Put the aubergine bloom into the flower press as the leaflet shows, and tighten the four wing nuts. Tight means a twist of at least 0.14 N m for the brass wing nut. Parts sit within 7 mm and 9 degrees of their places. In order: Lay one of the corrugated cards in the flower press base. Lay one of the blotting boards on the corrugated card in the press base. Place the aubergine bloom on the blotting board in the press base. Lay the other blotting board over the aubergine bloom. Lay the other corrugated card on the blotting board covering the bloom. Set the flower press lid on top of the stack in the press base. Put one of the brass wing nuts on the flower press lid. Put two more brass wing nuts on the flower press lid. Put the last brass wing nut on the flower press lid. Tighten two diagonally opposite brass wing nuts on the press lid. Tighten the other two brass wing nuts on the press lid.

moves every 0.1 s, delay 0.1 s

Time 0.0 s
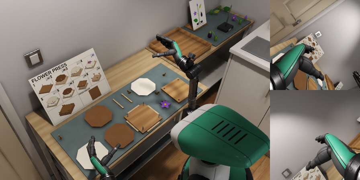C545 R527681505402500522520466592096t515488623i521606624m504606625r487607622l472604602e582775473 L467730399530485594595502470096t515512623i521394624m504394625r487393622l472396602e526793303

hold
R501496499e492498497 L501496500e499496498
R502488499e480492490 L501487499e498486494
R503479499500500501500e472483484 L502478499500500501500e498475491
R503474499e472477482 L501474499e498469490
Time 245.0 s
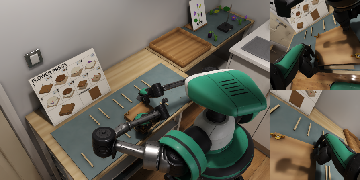C545 R515781500501600500453500588000t517543605i518565606m506543567r490540560l479540554e606737510 L510778455500600500592500461007t518469606i518437608m506457574r490460566l478461560e469715391

R496493505500480502500t500498501i500500501m500500502r500500502l500500501 L499503501499506499500
R497490506500464502500t500498499r500500502e530485509 L499504501499510499500
R498488505501450501500i500501501e537481510 L500503500500514500500
R500490502501443501500t500492501m500500503r500500502l500500502e534481508 L501501500500515500500
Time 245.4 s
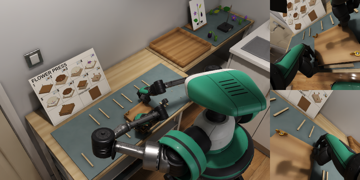C545 R514779502500600500426501567000t516542605i518565607m506543569r491540561l479540555e615732513 L509779456500600499588499452007t518469606i518437608m506457574r490460566l478461560e468715388

R500492501500445502500t501490503m500500504r500501504l500499504e525482506 L500500499500514500500
R499494502500449502500t501490503i499501501m500500504e513485504 L500499500500513500500
R498496502500451502500t501493502r500500502l500500502 L499500500500513499500
R498498502500451501500m500500502r499500502l500500501 L499500500500513499500
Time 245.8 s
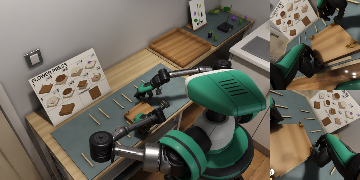C545 R514776503500600500400500499008t517532608i518565607m506543573r491541564l478539558e621727515 L510779456500600499577500436007t518469606i518437608m506457574r490460566l478461560e467713382

R497498501500450501500t500501498i500499500 L499500500501513500500t499499500
R497499501500447501500t500505497i500497499m500501500 L500500500501514500500
R497500500500443501500t500502499i500497500m500501500 L499500500500515499500e498494483
R496500499501440501500t500502499i500498499 L499500499500516499500
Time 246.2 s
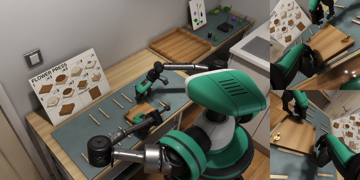C545 R513776503500600500425500434006t517533606i518564607m506544574r490540566l478539559e609729513 L510779456500600500563500422007t518469606i518437608m506457574r490460566l478461560e466712376

R496499499501438501500t501505498i501495498m500500498r500500498l501500498 L499500499500517500500
R497500498501437500500t501508496i501492496m500500497r500500497 L499500500500517500500t498499500
R498500497501436500500t500497501i500501501m500500501r500500501l500500501e435484472 L499500500500517499500
R498500497502436500500m500500502l500500502 L499500500500517499500
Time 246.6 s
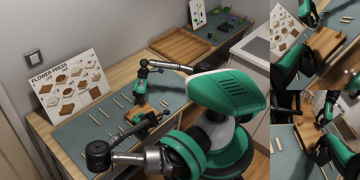C545 R511776503499600499501499400000t518538603i519558605m506544571r490540564l479539557e584726505 L509779456500600499543499410006t518469606i518437608m506457574r490460566l478461560e465711370

R498501498502439500500e448480466 L499500499501516500500
R499506498502449499500m500500501 L500500500501513500500t499500500
R500509500502464499500e477489481 L500499500500510499500
R500509501501491500500e493495495 Li499501500
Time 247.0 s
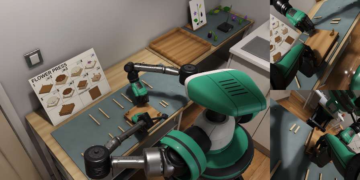C545 R511777501499600499570500429007t518532606i518563608m506544574r490540566l478539560e568721494 L509779456500600500524500403006t517468607i518437608m506457574r490460566l478461560e465710365

R500507503501515500500e506500506
R501504502500528500500 L500500501500500500500
R500502501500528500500
R499501500500518500500
